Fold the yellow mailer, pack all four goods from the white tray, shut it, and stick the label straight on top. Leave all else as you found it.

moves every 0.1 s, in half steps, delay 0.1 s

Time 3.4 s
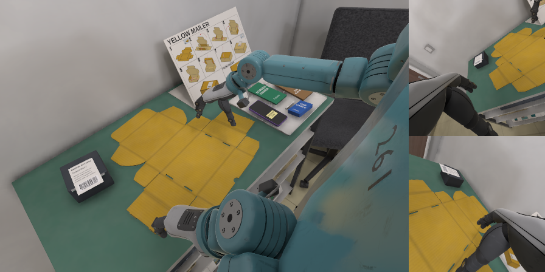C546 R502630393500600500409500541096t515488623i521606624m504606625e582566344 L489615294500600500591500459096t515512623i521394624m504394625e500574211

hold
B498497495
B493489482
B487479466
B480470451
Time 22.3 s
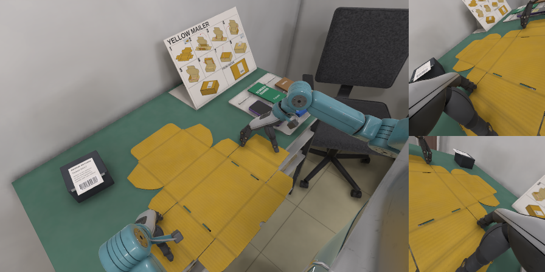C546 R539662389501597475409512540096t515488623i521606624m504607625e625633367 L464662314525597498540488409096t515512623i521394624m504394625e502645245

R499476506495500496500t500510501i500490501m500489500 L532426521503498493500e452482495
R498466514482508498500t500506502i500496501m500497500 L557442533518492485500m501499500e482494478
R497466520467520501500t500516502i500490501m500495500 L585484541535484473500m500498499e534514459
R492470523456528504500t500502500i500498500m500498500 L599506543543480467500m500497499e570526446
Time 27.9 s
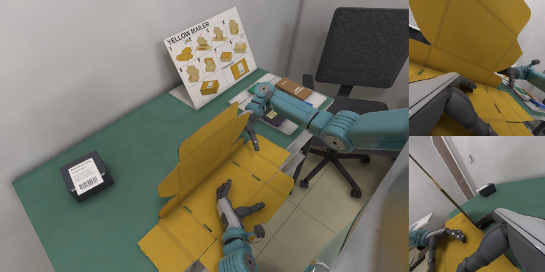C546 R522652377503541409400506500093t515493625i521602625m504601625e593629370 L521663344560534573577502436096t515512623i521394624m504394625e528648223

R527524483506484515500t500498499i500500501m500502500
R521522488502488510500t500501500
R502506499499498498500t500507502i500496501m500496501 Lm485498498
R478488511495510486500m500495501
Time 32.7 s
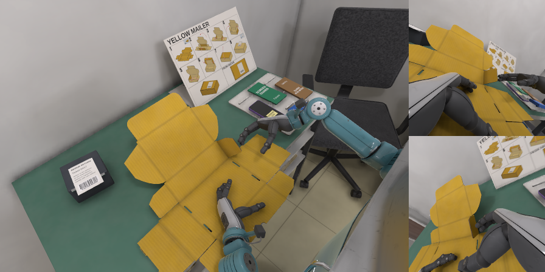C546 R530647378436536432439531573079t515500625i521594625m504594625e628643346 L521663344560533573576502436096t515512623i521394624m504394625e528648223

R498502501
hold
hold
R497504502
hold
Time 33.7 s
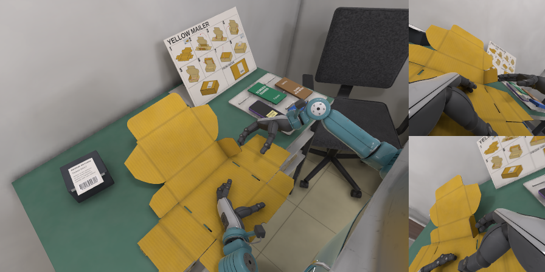C546 R531647377436535432439530573079t515500625i521594625m504594625e630643344 L521663344560534572576502435096t515508624i521396625m505394625e527648223

R569514410503492522500e567498397 L488486501488522518500t500487500i500514500m499513500e433500508
R573514405503490522500e567488394 L486476505489538537500t500495500i500512500m499513500
R572516408503490522500e560478397 L481474511491546546500t500494500i500505500m500511500
R570518409503490522500e551470398 L475480510489548547500i500505500m500505500e378474542
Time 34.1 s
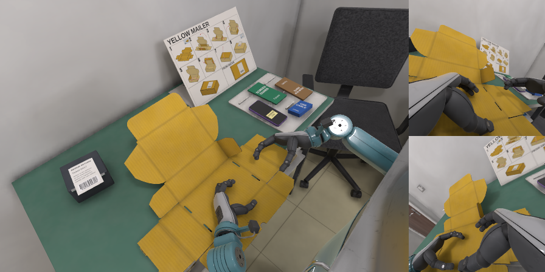C546 R545650358436527429431519570079t515500625i521594625m504594625e645641321 L518660344565551557561511421069t515494624i521412625m504409625e507646227

R565518405503490522500e544464406 L472486510490550549500t500498500i500501500m500501500e391466547
R557522401503488522500e546456423 L472490510492550547500t500494500i500504500m500501500
R537528396502488523500e539458444 L472494510492550547500t500499500i500501500
R516534394502488523500e527468459 L472496510492548547500t500497500i500503500
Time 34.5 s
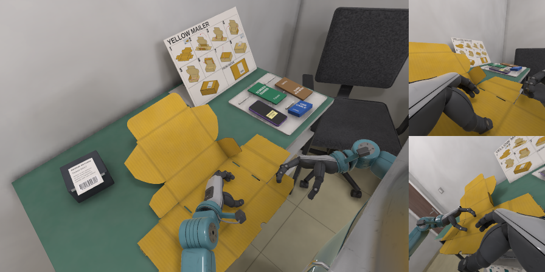C546 R558654337437519425424505565079t515500625i521594625m504594625e654632303 L512658345557576529522520405060t515489624i521416625m504413625e486638238

R503536390503490522500e515476470 L474498508492548547500t500502500i500499500m500502500
R500540392503490522500e508486480 L474500508492548547500i500499500
R490558419492490527500e480518509 L477500509492548547500i500499500
R475578454478490535500e445556544 L477502509492548547500
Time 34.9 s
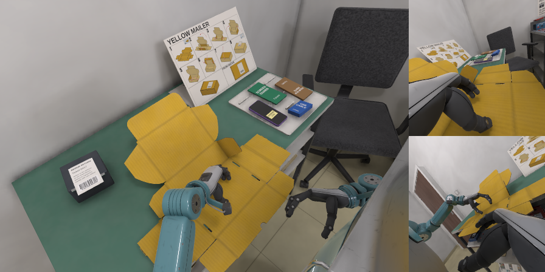C546 R559662314440509421420490560079t515500625i521594625m504594625e654630299 L506659346533594507480515403060t515490624i521416625m504415625e475628251

R469582477474492536500e422568560 L479502508493544542500
R471576484477494531500e410562553 L482502505493540539500
R470562489481494525500 L486504505494534533500
R460530513488496514500 L491516501497520520500
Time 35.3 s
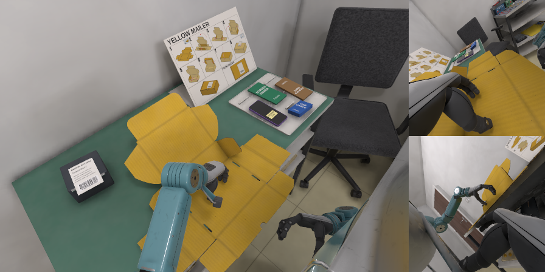C546 R554675309444482419421481558079t515500625i521594625m504594625e641641308 L501659347506600497451500413060t515490624i521416625m504415625e471622259

R448502537 L496528501
R443490547 L500530500
R447482542503502500500 L502526499
R466466521505514504500 L502520499
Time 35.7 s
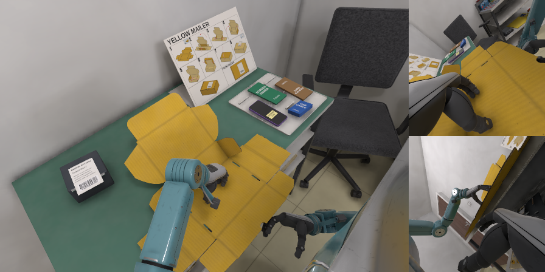C546 R542677316447474419421479558079t515500625i521594625m504594625e626647315 L499664347497600496443495418059t515490624i521417625m504416625e472622261

R484452502506526505500
R490446492507536507500e528482429 Li500497501m500498501
R480444497510542508500e516478422 Li500496501
R470444509514542502500i502502500e509478433 Li500495501m500498501
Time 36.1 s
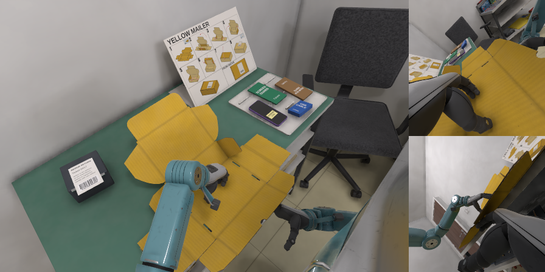C546 R538669317435476428433474569079t515500625i519593625m504594625e630645306 L500663348498600498443497418057t515490624i521419625m504417625e472622261

R462450519518536495500i503503500e511482456 L497524495i500494501m500498501
R460460526520528486500i503505500e513488476 Li501493501
R460470533519518479500i503504500e512494496 L498526494i501492501
R463480541520502473500i501501500m502508500 Lm500499500
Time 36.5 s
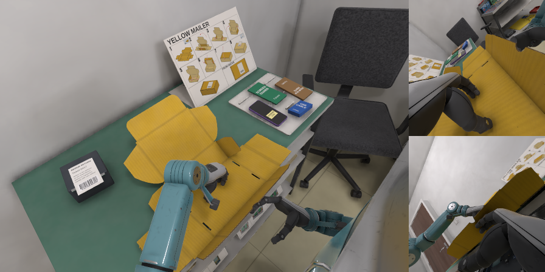C546 R530659322416489447452467582076t515500625i521595625m503587626e633640296 L499663348499600499444498417059t515490624i521419625m504415626e472622261

R465488547524488471500i500499500m502510499e534518601 Li501493500
R471500552527472469500i499499500m501511499e538518672
R481508545523468474500m500510499e525506671 Lm501502500
R500504507502498499500m500508499e503500515
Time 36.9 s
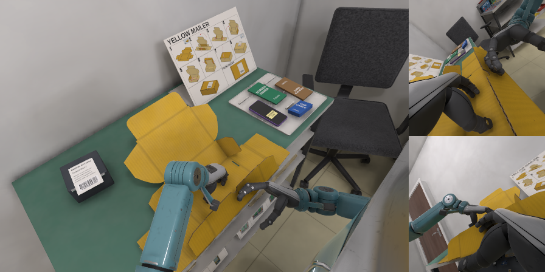C546 R524657329422513439439466571079t515500625i522595625m505592625e639643315 L499664348498600499444498417061t515490624i521415626m503413625e472622261

R517502466481528521500m499506499 Lm501502500
R529508450474528528500
R533514457476514529500m498501500 Lm501503501
R535522466481500525500m498499501
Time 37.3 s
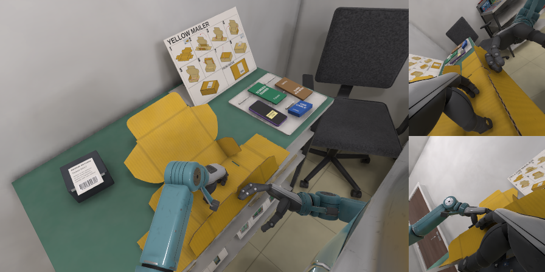C546 R526657325416501445448465578082t515500625i521595625m506599624e637641303 L499664348498600498444498417062t515490624i521414625m504414625e472622261

R531524471485492518500 Li501497501
R519518482492492510500m499498501
Rm499497500
Rm500497500 Li501496500m500502500
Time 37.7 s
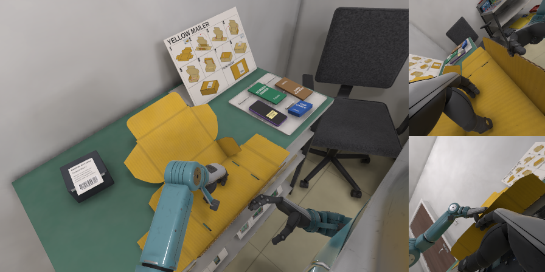C546 R533660319418484445452466581081t515500625i521595625m504597626e634641297 L499664348498600498444498417060t515490624i521415626m505416626e472622261

hold
Rm501499500
hold
R500500500 Li501497499
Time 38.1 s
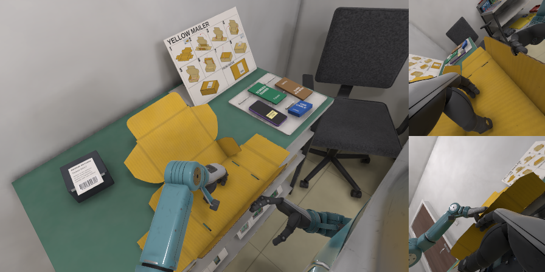C546 R533660319418484445452466581080t515500625i521595625m504595625e634641297 L499664348498600498444498417060t515490624i521415626m505416625e472622261

Lm499502500
hold
hold
R505500507499500498500
R531502530499498491500
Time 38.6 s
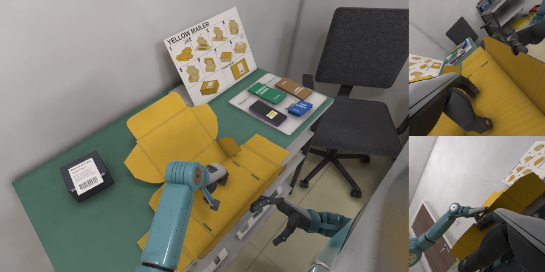C546 R533660319418484444452467581080t515500625i521595625m504595625e634641297 L500664348498600498444498417060t515490624i521415625m504416625e472622261

R558506555500498483500e563488537 Li502498501m500501501
R572506567501498480500
R571504570499496481500
R567504570499496481500 Li501498501m500501501
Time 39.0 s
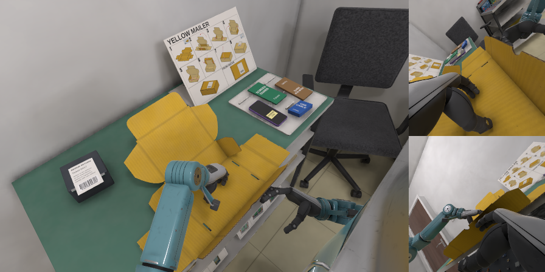C546 R545661331418494443446473580080t515500625i521595625m504595625e648637306 L499664348498600498444498417060t515490624i521415625m504416625e472622261

R566502573501498480500e558472555
R565500574501498480500
R553498575500496483500e535478543
R506488571500498490500
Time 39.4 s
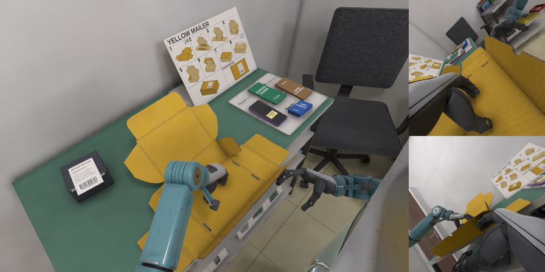C546 R559662346420506441441481578080t515500625i521595625m504595625e659631317 L499664348498600498444498417060t515490624i521415626m504416625e472622261

R459480563 Li501498500
R439478545500494500500 Lm499501501
R438482527500488500500
R442486504500486500500 Lm499500501
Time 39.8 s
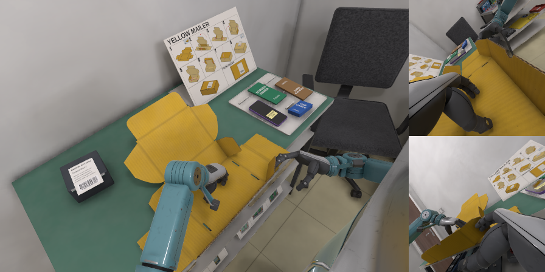C546 R554658357422508439438483577079t515500625i521593626m504594625e656634326 L499664348498600498444498417060t515490624i521415626m504416625e472622261

R445488485500486500500
R454490466500486500500i500502500
R463494455500486500500e488502518 Li501499500
R478502452502486499500e494500512
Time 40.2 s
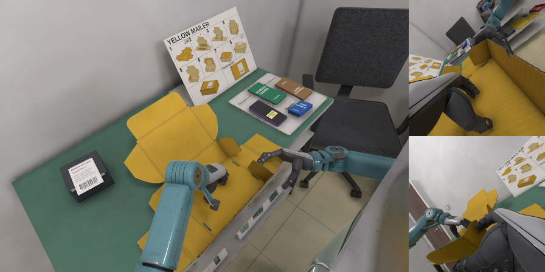C546 R542655353430508429429483569080t515500625i521595626m504594625e649637335 L500664348498600498444498417060t515490624i521415626m504416625e472622261

R491508453502486499500
R501514453499484498500i500499500
R508516463499484498500 Lm500499501
R505498514m499499500
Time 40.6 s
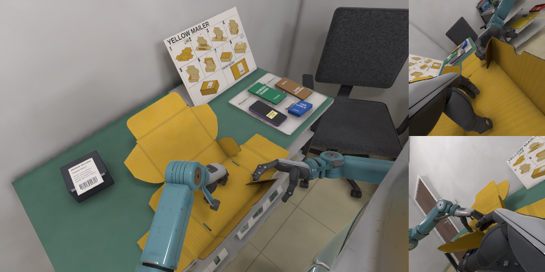C546 R540657343437509423423483562080t515500625i521595626m504595625e649637335 L500664348498600498444498417060t515490624i521415625m504416625e472622261

R503478567
R534480593
R565492589m500499500 Lm500499501
R551500555e519482521
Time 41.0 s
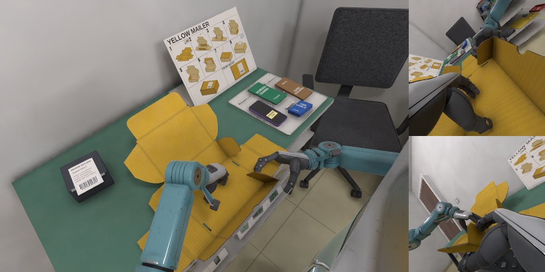C546 R546655356440509421421483559079t515500625i521594626m504594625e651634343 L499664348498600498444498417060t515490624i521415625m504416625e472622261

R518500519m501500500
hold
Lm500498501
Li500501500
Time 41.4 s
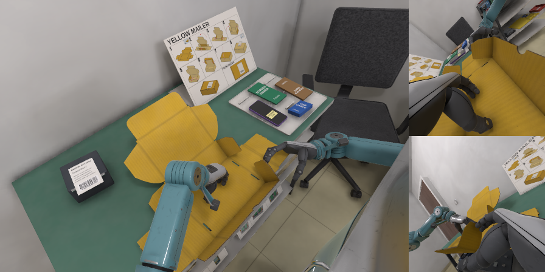C546 R551654360440509421421483559079t515500625i521594626m504594625e652633344 L499664348498600498444498417060t515490624i521415625m504416625e472622261

R498502501
R502504503504500502500t500497500i500503500m500503500
R521510512520500511500
R541516520537500518500t500497500m500503500
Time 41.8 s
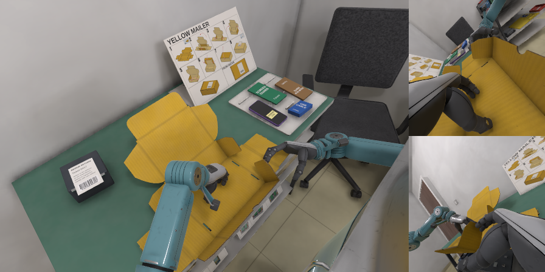C546 R551655360440510421421480558083t515498625i521596626m504596625e652633343 L500664348498600498444498417060t515490624i521415625m504416625e472622261

R551520523547500521500t500497500i500503500m500503500
R551524523548500520500i500502500
R549528524547500521500 Li500501500
R547530521547500521500
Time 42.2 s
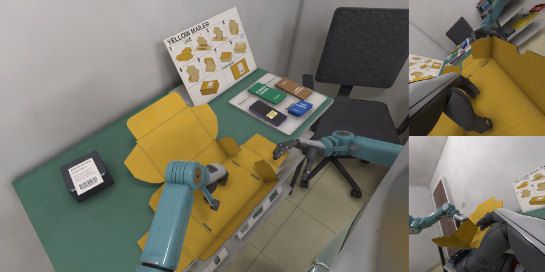C546 R562660366436527428427450546090t515494625i521599626m504599625e651635341 L500664348498600498444498417060t515490624i521415625m504416625e472622261

R544532518549500522500e490504502
R543536516549500522500e489504505 Lm500497501
R542536514547500521500e487506506 Li500502500
R538542512547502521500
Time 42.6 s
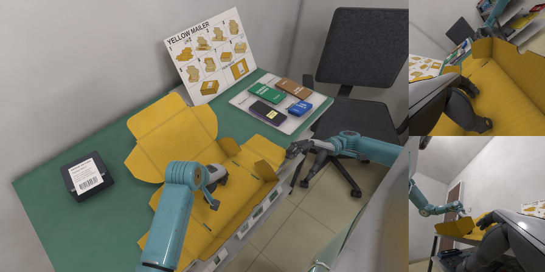C546 R572668370430540441438426524090t515494625i521599626m504599625e648636341 L500664348498600498444498417060t515490624i521415625m504416625e472622261

R520570511547516525500
R499600506546528531500
R474592511543532531500 Li500502501
R453564523538530527500
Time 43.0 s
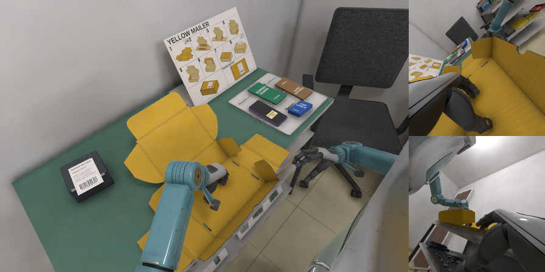C546 R574684373415540466457410503090t515494625i521599626m504599625e634642342 L500664348498600498444498417060t515490624i521415625m504416625e472622261

R452524529524520517500
R461490525
R477468523503498498500 Li499503500
R486456522503494493500 Lm501497501
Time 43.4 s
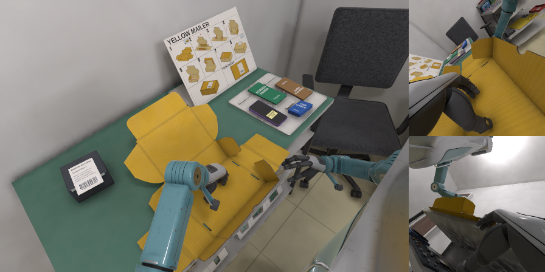C546 R566687378407534482467406494090t515494625i521599626m504599625e626644346 L500664348498600498444498417060t515490624i521415626m504416625e472622261

R493436517506488488500e554488486
R495412511508482484500e570480492
R485400503511476480500m498502500 Lm501496502
R474398498511472478500
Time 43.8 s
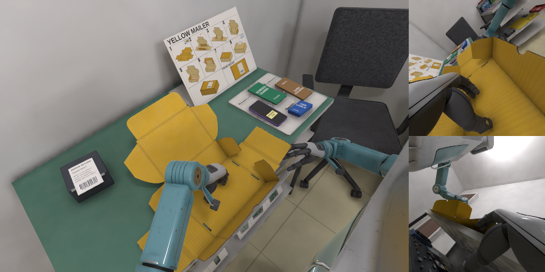C546 R564671381414544475459410485089t515494625i521599626m505598625e639640344 L500664348498600498444498417060t515490624i521415625m504416625e472622261

R457402491511472478500
R439410487513470476500m500502500 Li500503500
R423424481513470476500m500501500
R412434476512470475500i500502499
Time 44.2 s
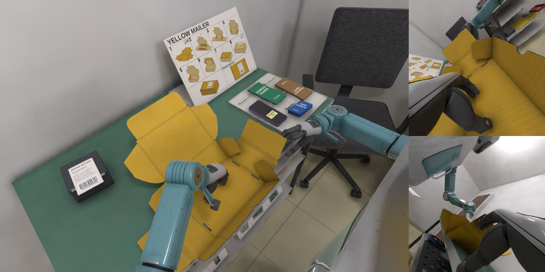C546 R556654379428560464449420469089t515494625i521598626m504600625e642635352 L500664348498600498444498417060t515490624i521416625m504416625e472622261

R406452474512470475500
R408470474511474478500i500503499 Lm500495501
R470500506493504490500m500499500e482494515
R552532546469542505500e561510455
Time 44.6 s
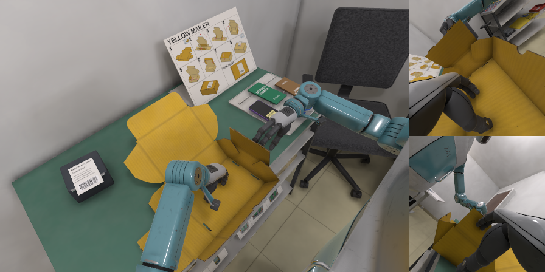C546 R536643373451575456444434450090t515494625i521599625m504600625e629631367 L500664348498600498444498417060t515490624i521415625m504416625e472622261

R594566564451564510500e585524413
R590586559444570508500i500501500
R556568539460550502500
R526532516483522500500i500499501 Li500504501
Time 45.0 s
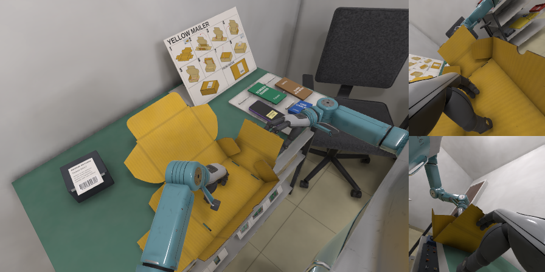C546 R552656385429557459436423503091t515494625i521601625m504599625e642636351 L500664348498600498444498417060t515490624i521415625m504416625e472622261

hold
hold
Ri500499500 L499520496
R502502503 L500520497 B500501500
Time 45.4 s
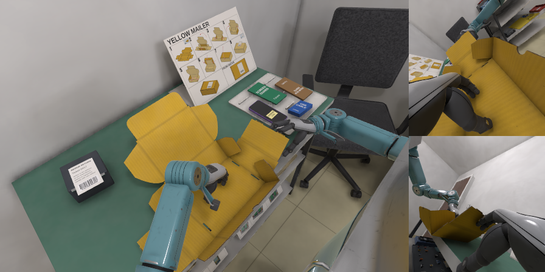C546 R554658386427556461437423508090t515494625i521600626m504599625e642636350 L500664348498600498444498417060t515490624i521416626m504415625e472622261

R505502507 L504520499 B500503500
R506500508 L507520503i500503500 B500505500
R510500510 L511520505 B500507500
R513502515 L513520508 B500509500
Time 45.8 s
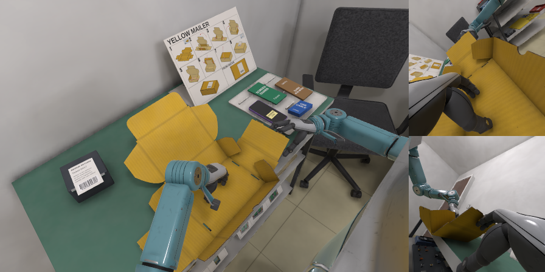C546 R554658386427556461437423508090t515494625i521599626m504599625e641636349 L500664348498600498444498417060t515490624i521416626m504415625e471622261

R515502518 L515520511 B501511501
R517500517 L518520512i501502500 B501513501
R520500518 L519520513 B500514500
R521500519 L519520513 B500514500
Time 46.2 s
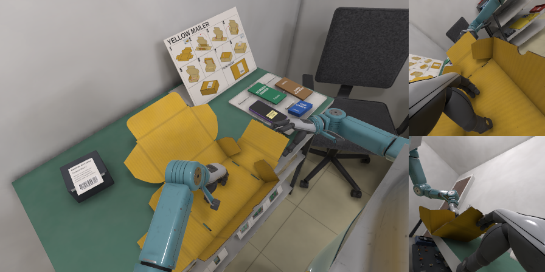C546 R553658386427556461437423508090t515494625i521599626m504599625e638635348 L500664348498600498444498417060t515490624i521416626m504415625e470622261

R523500523 L521520517 B501515500
R522502524 L521520517m500498501 B501515501
R521502522 L520520515 B500515501
R522502521 L520520515i500503500 B500514500
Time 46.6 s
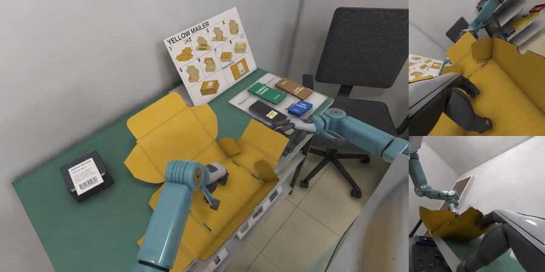C546 R553658386427556461437423508090t515494625i521599626m504599625e634634346 L500664348498600498444498417060t515490624i521416625m505415625e468623262

R521500520 L519520513m499499502 B500514500
R517500517 L518520512 B500512500
R514502517 L514520510 B501511500
R513502515 L512520506m499499501 B501509500
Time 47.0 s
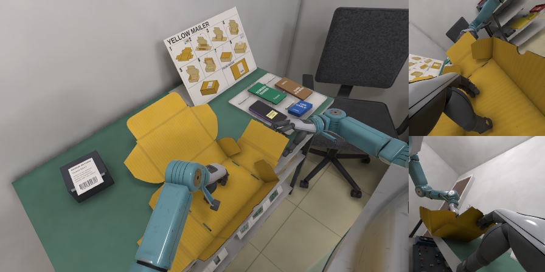C546 R553658386427556461437423508090t515494625i521599626m504599625e629632344 L500664348498600499444498417060t515490624i521416625m504414625e467622262

R510502510 L508520504m499499501 B500507501
R507500507 L504520502i500501499 B500505501
Lm500500501
Li500501500
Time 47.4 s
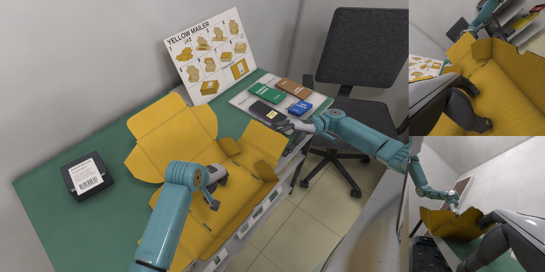C546 R553658386427556461437423508090t515494625i521599626m504599625e626632343 L500664348498600499444498417060t515490624i521417625m504414625e466622262

L497518495i500499501m500501502
Li500498501m500501502
Li500497500m500501502
hold
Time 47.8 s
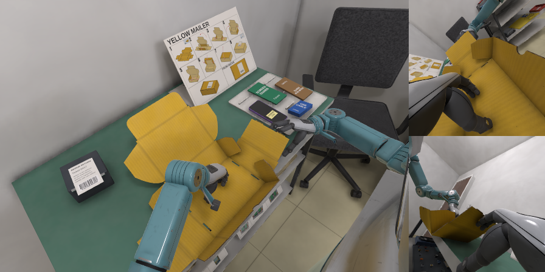C546 R553658386427556461437423508090t515494625i521599626m504599625e626632343 L500664348498600498444498417059t515490624i521418625m504414625e466622262

Li500496500m500502502
Li500499500
hold
Li500501500m500502501
hold
L497498500499500498500t500502500i500498500m500499501
L488470489499496491500t500508500i500492500m500493501
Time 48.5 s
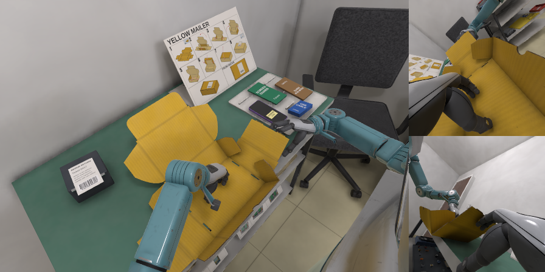C546 R553658386427556461436423508090t515494625i521599626m504599625e626632343 L500664348498600499444498417060t515490624i521415625m504415625e466622262

L473442475497488482500t500513500i500487500m500486500
L455452453494480467500t500516500i500486500m500483499
L439482437493472451500t500513499i500492500
L431500429492466442500i500495500
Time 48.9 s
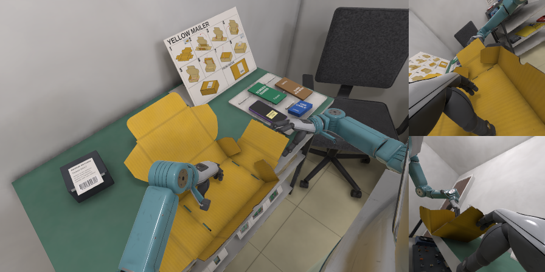C546 R553658386427556461437423508090t515494625i521599626m504599625e626632343 L495655342512599498451504413087t515504625i521402625m504401626e461622255

L429506425492466442500i500497499
L430508424492466442500
L430510424493466441500i500499500
L430512424493466441500
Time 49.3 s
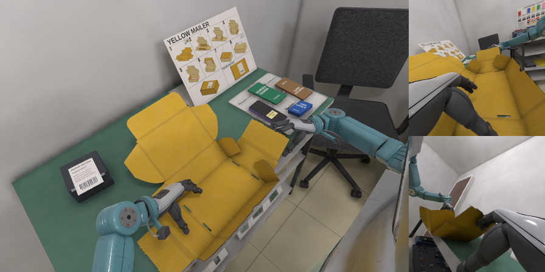C546 R553658386427556461437423508090t515494625i521599626m504599625e626632343 L480655325556583502482515403096t515511623i521396625m504396626e458629229

L430512424492466442500
L429514430492466442500
L428516438493468444500
L425520472494476456500
